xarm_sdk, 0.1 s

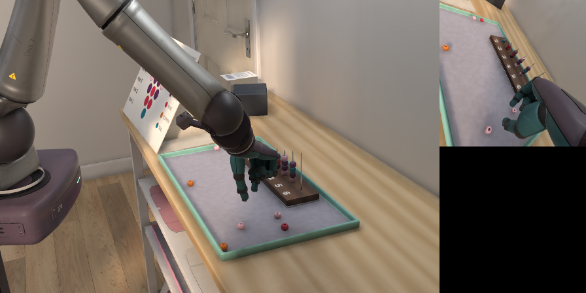R 513 69 83, 0 1 -100, 49 87 1, 13, tips 15 27 125, 15 67 125, 6 43 74, -10 40 66, -21 39 60. Camera 521 -921 598, -6 92 -39, 100 4 -5
arm.set_servo_cartesian([513.4, 69.2, 83.0, 179.4, -0.2, 150.6])
arm.set_gripper_position(111)
arm.move_thumb(15.0, 27.4, 124.7)
arm.move_index(14.9, 66.6, 125.1)
arm.move_middle(6.5, 43.3, 74.2)
arm.move_ring(-9.7, 40.2, 66.0)
arm.move_little(-20.9, 38.9, 59.8)

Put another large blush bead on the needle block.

arm.set_servo_cartesian([496.7, 46.8, 56.1, 179.6, -0.3, 149.4])
arm.set_gripper_position(106)
arm.move_thumb(15.0, 26.7, 123.9)
arm.move_index(14.7, 66.1, 125.0)
arm.move_middle(6.4, 43.5, 74.4)
arm.move_ring(-9.8, 40.1, 66.0)
arm.move_little(-20.6, 39.0, 59.9)
